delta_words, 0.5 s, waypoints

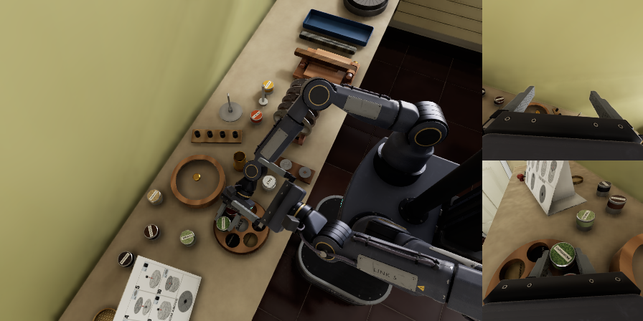R -128 1090 284, -52 57 -64, -78 0 63, 49. L -22 700 275, -77 8 63, 55 -41 73, 110. Base. Camera 1138, -6 90 43, 100 6 0

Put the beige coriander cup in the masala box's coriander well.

R down 1 tipaway 0 open 16 L away 1 tipaway 0 B500500500
